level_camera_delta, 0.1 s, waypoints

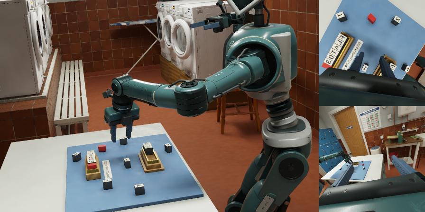R 165 210 2008, -90 9 -43, -43 0 90, 110. L -175 510 1446, -16 94 30, 87 -1 49, 46. Base. Camera 617, -2 27 96, 100 8 0

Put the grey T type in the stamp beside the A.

R500500500 L477500504500489501500 B500500500
